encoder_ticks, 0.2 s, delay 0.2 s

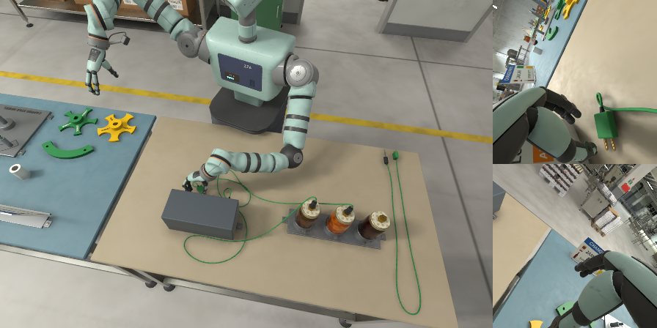R joints 24 126 -1 116 128 -67 52, 420 -361 316, 0 0 -100, 100 0 0, 81, tips 13 -10 103, 18 89 104, 3 90 105. L joints 50 23 -32 93 75 -88 -4, 537 27 38, 27 8 -96, -26 97 1, 39, tips 13 -14 105, 18 -65 106, 4 -65 106. Torso joints 262. Base. Camera 866 378 916, -50 -22 -84, -43 90 1
2324,3480,2032,3372,3507,1283,2636,81,13,-10,103,18,89,104,3,90,105,2618,2313,1681,3111,2902,1044,2000,39,13,-14,105,18,-65,106,4,-65,106,262,0,0,2048

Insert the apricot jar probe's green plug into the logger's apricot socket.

2324,3479,2032,3372,3507,1283,2636,81,13,-10,103,18,89,104,3,90,105,2623,2314,1685,3093,2906,1052,1983,39,14,-14,105,18,-65,106,4,-65,106,262,0,0,2048
